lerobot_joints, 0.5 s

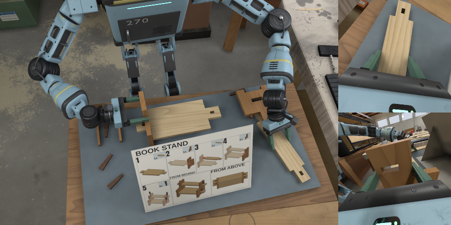R joints 57 44 -48 97 138 -53 -84, 471 -92 170, 0 100 -7, 100 0 1, 85. L joints 93 51 -93 71 53 -43 53, 674 439 41, 60 14 -79, 23 -97 0, 70. Torso joints 458. Base. Camera 1063 -108 1227, -46 9 -88, 20 98 0
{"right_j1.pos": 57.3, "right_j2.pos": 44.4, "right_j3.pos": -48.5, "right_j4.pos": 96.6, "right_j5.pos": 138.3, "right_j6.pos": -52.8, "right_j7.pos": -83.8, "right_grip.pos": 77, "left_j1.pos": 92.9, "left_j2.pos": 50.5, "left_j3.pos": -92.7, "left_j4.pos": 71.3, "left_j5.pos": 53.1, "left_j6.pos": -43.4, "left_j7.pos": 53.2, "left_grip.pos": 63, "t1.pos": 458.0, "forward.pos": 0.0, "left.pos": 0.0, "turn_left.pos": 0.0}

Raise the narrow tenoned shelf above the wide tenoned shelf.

{"right_j1.pos": 57.2, "right_j2.pos": 44.7, "right_j3.pos": -48.9, "right_j4.pos": 96.1, "right_j5.pos": 137.4, "right_j6.pos": -53.2, "right_j7.pos": -84.2, "right_grip.pos": 68, "left_j1.pos": 93.4, "left_j2.pos": 47.4, "left_j3.pos": -92.0, "left_j4.pos": 65.3, "left_j5.pos": 56.3, "left_j6.pos": -42.6, "left_j7.pos": 48.8, "left_grip.pos": 54, "t1.pos": 457.5, "forward.pos": 0.0, "left.pos": 0.0, "turn_left.pos": 0.0}
